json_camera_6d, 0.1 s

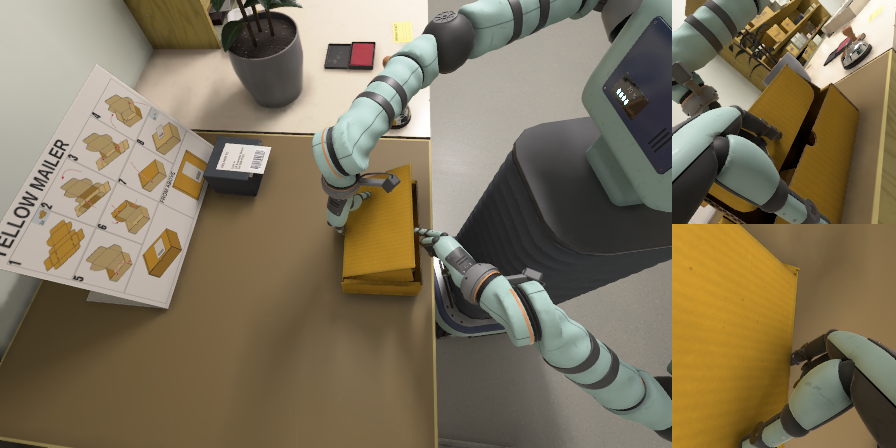R 38 -20 661, 41 1 91, -53 82 23, 55, tips 12 -7 104, 12 86 105, 6 37 63. L 179 52 617, -19 9 98, 58 82 3, 60, tips 13 11 103, 14 -88 104, 5 -37 62. Base. Camera 680, -7 -43 -90
{"right": {"position": [0.038, -0.020, 0.661], "rotation": [0.743, 0.579, -0.335, -0.531, 0.815, 0.232], "gripper": 0.055, "thumb": [0.012, -0.007, 0.104], "index": [0.012, 0.086, 0.105], "middle": [0.006, 0.037, 0.063]}, "left": {"position": [0.179, 0.052, 0.617], "rotation": [0.794, -0.570, 0.212, 0.577, 0.816, 0.035], "gripper": 0.060, "thumb": [0.013, 0.011, 0.103], "index": [0.014, -0.088, 0.104], "middle": [0.005, -0.037, 0.062]}, "base": [0.000, 0.000, 0.000]}

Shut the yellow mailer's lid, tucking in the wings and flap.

{"right": {"position": [0.037, -0.019, 0.662], "rotation": [0.737, 0.584, -0.340, -0.539, 0.812, 0.224], "gripper": 0.055, "thumb": [0.012, -0.007, 0.104], "index": [0.014, 0.084, 0.106], "middle": [0.006, 0.037, 0.063]}, "left": {"position": [0.178, 0.054, 0.619], "rotation": [0.791, -0.574, 0.213, 0.581, 0.813, 0.033], "gripper": 0.060, "thumb": [0.013, 0.010, 0.103], "index": [0.011, -0.091, 0.102], "middle": [0.005, -0.037, 0.063]}, "base": [0.000, 0.000, 0.000]}
